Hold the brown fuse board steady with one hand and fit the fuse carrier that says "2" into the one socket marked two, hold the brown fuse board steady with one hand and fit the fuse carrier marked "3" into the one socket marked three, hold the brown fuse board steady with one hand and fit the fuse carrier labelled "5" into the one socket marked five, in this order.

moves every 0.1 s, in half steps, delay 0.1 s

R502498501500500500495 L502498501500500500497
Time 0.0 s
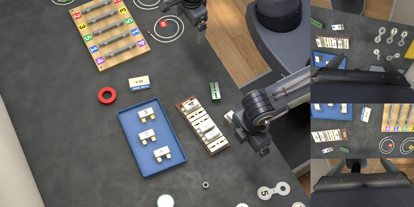C563 R511832488500600500449500586110e549749552 L549840393500600500551500414110e618752416

R499502496498504499500 L499502504502494501500
R493508486494510498489 L496508507505486503493
R483518471491522495500 L493520512513474506500
R473528453486534492484 L489530520521460508496
R464538434481546487500 L483542524527446507500
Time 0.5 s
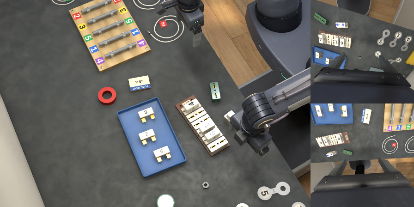C563 R509834483502600495459505591095e547750550 L547843395497600506562507422099e617753416

R458542425479552484494 L480550530533436507497
R455546420478556480500 L477552533538430506500
R454548415477558477494 L477554533543428503500
R452548415478558475500 L477554533544432497500
R452548417480558474495 L477554533547434494500
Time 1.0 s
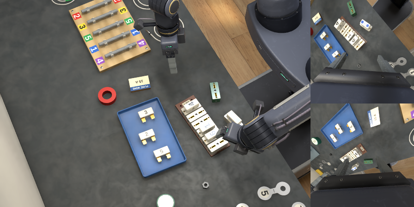C563 R497846463512596474508525597082e532758539 L541857402482593532593527475097e612757410

R452548417481556470500 L477554531548436490500
R454548415480556466497 L480556528551438487497
R454548417483554464500 L483554524548444484500
R454550417483552462500 L489550518543452485500
R457556422484550459500 L493538512534464488500
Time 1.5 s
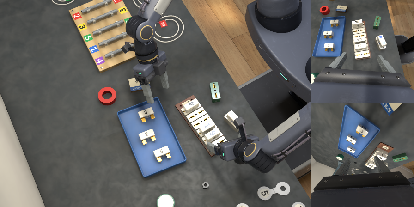C563 R485859441521585452560528575074e518774526 L536871409468577555592512537093e605768400

R461566430485550457500 L495528509525476492500
R467568444486544459500 L498514506514488495500
R475568456488538461500
R484554469492528469500
R491540481494520478500 L501498502500500500500
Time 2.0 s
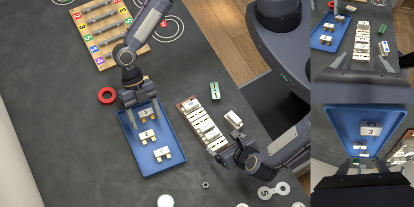C563 R476876425527571435590506544074e507797517 L535877410463570561585500552094e603775394

R496520491495512488500
R499508498
hold
R502498501
hold
R501498502
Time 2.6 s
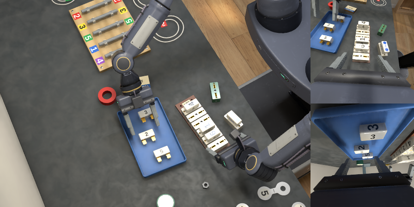C563 R475880423528567431593500538074e505804516 L535877410463569562585500552094e602775394

hold
R503496503 L503498503
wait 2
L499498502
hold
R501500502 L501500502
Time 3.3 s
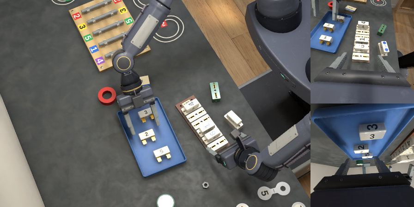C563 R475880423528567431593500538074e505804516 L535876411463569561585500552094e603775394

R501510502 L501512504
R501520502 L498526506
R500534500 L495542509
R500540500500500500460 L495550511
R502536501500500500460 L495550509
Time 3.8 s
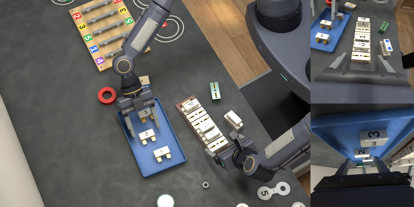C563 R475885423528567431593500538074e504807516 L534883412463569562586500552094e600778393

R501524502500500500460 L498540506
R501512502500500500460 L499528504
R501504502500500500460 L499516502
R501504502500500500490 L500506500
R501504502502500501490
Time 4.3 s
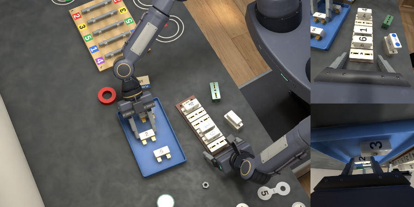C563 R475889423528566431593500538049e504811515 L533891413463569562585500552094e597785390

R501504502502500501490
L501500502500500500460
L501500502500500500460
L501498502500500500460
L502498501
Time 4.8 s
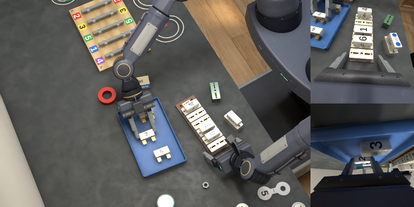C563 R475890423528566431593500538049e504811515 L533891413463569562585500552094e597785390

hold
L502498501500500500460
L502498501500500500460
L502498501500500500490
L500498500500500500490
L500498500500500500490
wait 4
R501496502498496506500e498502506
R503488503497488512500e498500508
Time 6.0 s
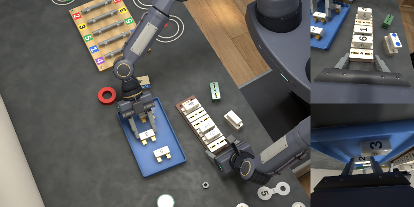C563 R475890423528567431593500538049e504811514 L533891413463569562586500552075e597785390

R503474503492476523500 L501498502
R505458503487464534500
R511448505483452547500
R515446506479442556500
R523450508478436560500
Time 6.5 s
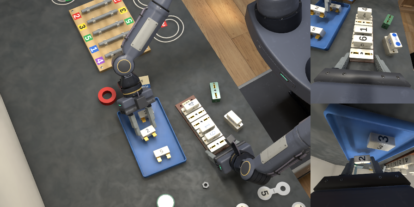C563 R476883424529568432578524558049e503807518 L533891413463569562586500552075e597785390

R530460512476434560500
R539468517476434560500
R546476521476432560500
R553480520476432560500
R554484521474432557500
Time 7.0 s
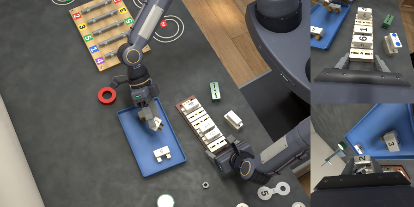C563 R484873427531570435511565575049e504799525 L533891413463569562586500552075e597785390

R556482521474430559500
R554484523474432557500
R554484521474432557500
R554484521472430557500e497502534
R554488521473432555500e497506534
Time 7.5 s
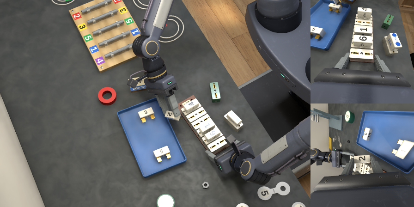C563 R498869432532572438437565542049e504795535 L533891413463569562585500552075e597785390

R554492523473430555500e498506532
R554498521473430555500e497510528
R551504520473430553500
R543512518475438547500
R534512513479448540500
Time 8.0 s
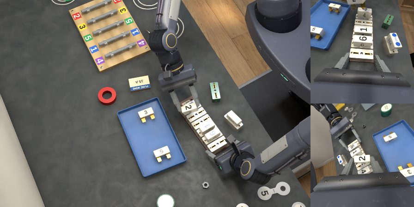C563 R511868437534573441406526478049e504796543 L533891413463569562585500552075e597785390

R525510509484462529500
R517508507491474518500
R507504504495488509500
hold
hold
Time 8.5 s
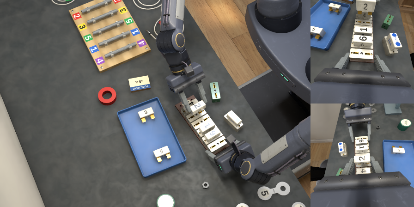C563 R517871439535574443415500448049e503800546 L533891413463569562585500552075e597785390

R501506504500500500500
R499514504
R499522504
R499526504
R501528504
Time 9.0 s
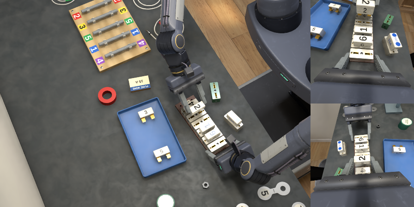C563 R516875439535574443415500448049e502802545 L533891413463569562585500552075e597785390

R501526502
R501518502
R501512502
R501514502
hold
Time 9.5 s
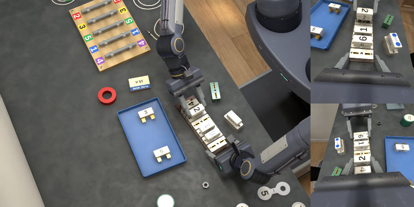C563 R516878439535574442415500448049e501804545 L533891413463569562585500552075e597785390

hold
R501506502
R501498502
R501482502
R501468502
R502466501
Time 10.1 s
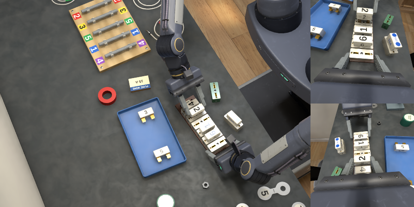C563 R516877440535574443414500448049e502803545 L533891413463569562585500552075e597785390

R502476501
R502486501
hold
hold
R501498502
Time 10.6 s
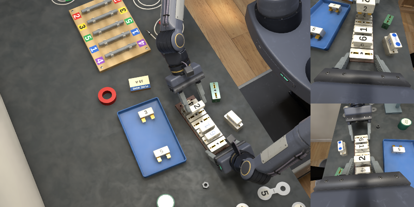C563 R516872440535574443415500448049e503800546 L533891413463569562585500552075e597785390

hold
R502504501493500496500
R502512501486500492500
R502520501482500489500
R502522501484500491500
R502522499489500495500
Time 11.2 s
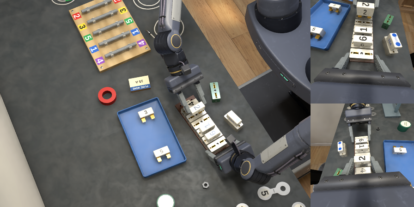C563 R516875439539567437415500448049e501807549 L533891413463569562585500552075e597785390

R502520501
R499516502
R499514502
hold
hold
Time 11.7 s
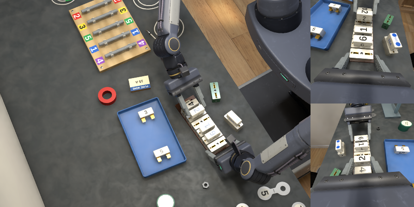C563 R516879439540564434415500448049e500814551 L533891413463569562585500552075e597785390

hold
R502508501
R502514501
R502514501
R502510501502500501510
R502508501502500501506
